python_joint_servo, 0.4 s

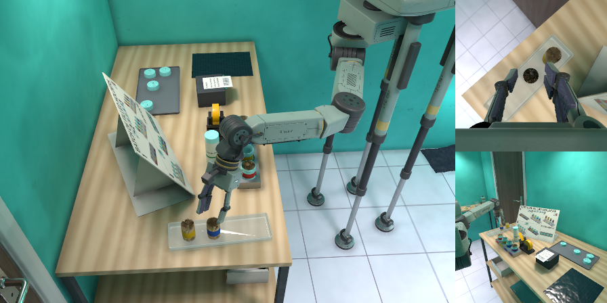R joints -61 93 79 62 106 79 -31, 876 382 115, 38 22 -90, 50 -86 0, 51. Torso joints 619. Base. Camera 1075 1052 1031, -25 -67 -70, -93 36 -2
arm.servo_j([-1.064, 1.630, 1.375, 1.077, 1.847, 1.383, -0.539])
arm.gripper.move(0.051)
torso.move(0.619)
base.move(0.000, 0.000, 0.000)

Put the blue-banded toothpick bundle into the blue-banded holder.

arm.servo_j([-1.072, 1.604, 1.391, 1.095, 1.863, 1.360, -0.551])
